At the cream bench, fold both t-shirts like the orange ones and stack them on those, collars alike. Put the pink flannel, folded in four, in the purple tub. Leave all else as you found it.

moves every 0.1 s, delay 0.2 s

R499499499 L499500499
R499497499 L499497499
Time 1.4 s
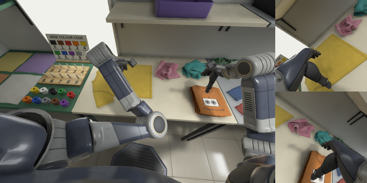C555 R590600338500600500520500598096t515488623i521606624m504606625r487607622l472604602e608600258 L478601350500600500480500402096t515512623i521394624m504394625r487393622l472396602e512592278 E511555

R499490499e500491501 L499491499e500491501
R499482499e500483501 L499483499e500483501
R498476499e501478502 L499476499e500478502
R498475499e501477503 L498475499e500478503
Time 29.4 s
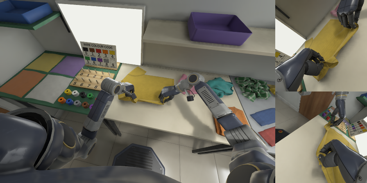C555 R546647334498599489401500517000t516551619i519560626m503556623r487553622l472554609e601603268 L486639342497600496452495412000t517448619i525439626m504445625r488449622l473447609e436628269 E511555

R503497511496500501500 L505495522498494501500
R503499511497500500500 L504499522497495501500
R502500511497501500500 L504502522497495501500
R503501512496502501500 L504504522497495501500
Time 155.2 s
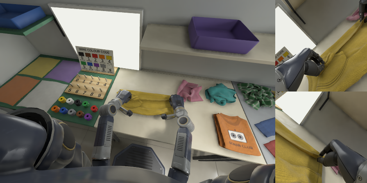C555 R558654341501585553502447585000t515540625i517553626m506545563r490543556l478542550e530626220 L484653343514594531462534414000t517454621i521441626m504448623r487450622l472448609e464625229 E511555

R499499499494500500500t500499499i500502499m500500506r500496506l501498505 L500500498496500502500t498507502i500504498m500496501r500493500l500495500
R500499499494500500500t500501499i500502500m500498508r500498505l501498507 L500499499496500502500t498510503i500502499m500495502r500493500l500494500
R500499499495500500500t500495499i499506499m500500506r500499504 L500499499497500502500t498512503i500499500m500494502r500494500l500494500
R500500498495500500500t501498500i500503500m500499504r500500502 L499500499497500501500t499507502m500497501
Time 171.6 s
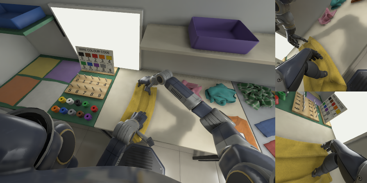C555 R513646359500600500431500572089t515496625i521600626m504601626r488597622l473596607e583603283 L504649296500600500449500414057t516482627i521414627m504405625r487405622l473408608e455613207 E511555

R527489464499511500500t500499500m500500499e519513467 L474499513500502500500t500491499i500509499m500510500r500505500l499500499
R527489464500511500500t500504501i500498501m500499500r500498500l499501500e514514464 L475500512500502500500t501493500i500503500m500502500r500504500l499502498
R526490466500511499500t500501499i500497499m500496500e510514465 L478500511t500499500i500502500m500502500l499498499
R526490468499511499500t500500499i500497499m500495500r500497500l500499500e507512467 L481502509t500499500i500502500m500501500r500504500l500502498
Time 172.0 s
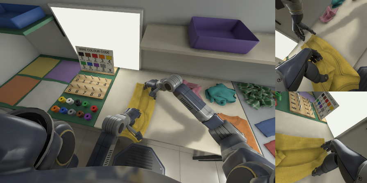C555 R523640346500600500443499582089t515496625i521600626m504599625r488598622l473595607e591609271 L494648302500600500445500416056t515489624i521419625m504418625r487418622l473417611e454616210 E511555

R526490470499510500500m500495500l500499501e505510468 L485507507t501488498i500508499m500505499l500502499
R524490473499509500500t500501499i500496500m500495500r500496500l500499501 L488512505t500497500i500501500m500501500
R521492477499508499500t500504500l500499501 L490514504t501488498i500506499m500504499
R517494482499507499500t500504500i500495500m500497500r500497500 L493514503t499505501i500497501m500500501
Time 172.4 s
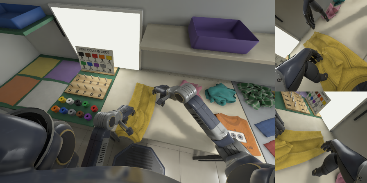C555 R534636332499600501458499591084t515497625i521596625m504595625r488595622l472595607e595615255 L485650307500600500444500417047t515484624i521423625m504420625r487421622l473419609e455618213 E511555

R513496487499505499500t500502500i501500500m500499500l500498501 L495511502
R508497491499503500500t500506500i500498500m500498500 L497507501
Rt500501500i500499500m500499500
Rt500506500i500495500m500498500 Li500498500m499500500
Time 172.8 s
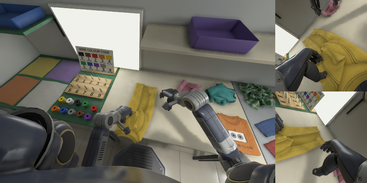C555 R542633324500600500468500595075t515501625i521591625m504591625r488592622l472594608e595617246 L482655308500600500444500417044t515481624i521424625m504422625r487422622l473420609e456618213 E511555

Rt500499500i501500500m500501500
R500500500i500501500m500501500
R501500498 L499502498i500497500
R501499496500501499500 L499502496499499501500
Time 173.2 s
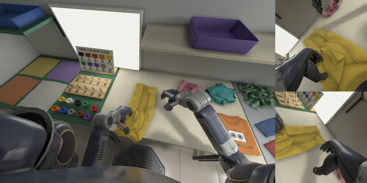C555 R543632323500600500469500595069t515505625i521589626m504590625r488591622l472593608e594618245 L482656309500600501444501417045t515484625i521424625m504423625r487422622l473420609e456618213 E511555

R502498494500502500500 L500502494499497501500m500499500
R504497492500502500500 L500502492500496500500t501501500
R506497490500503500500 L501502489500496500500i501498500m500501500
R507497488500504500500 L502502486499495500500i501499500
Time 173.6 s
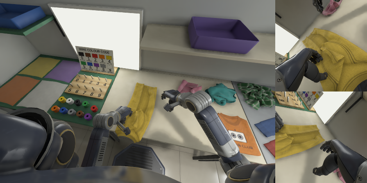C555 R544632322500600500470500595072t515503625i521590626m504591625r488591622l472593608e594618243 L482656308500600500446500416047t515484625i521422625m504421625r487422622l473420609e456617212 E511555

R508497486500504500500 L502502485499495500500
R508497486500504500500 L502502485499495500500m500502500
R507497487500504500500 L502502486499495500500t500501499i501500500e500486485
R506497489500504499500 L501502488499495501500m500503500e497488488
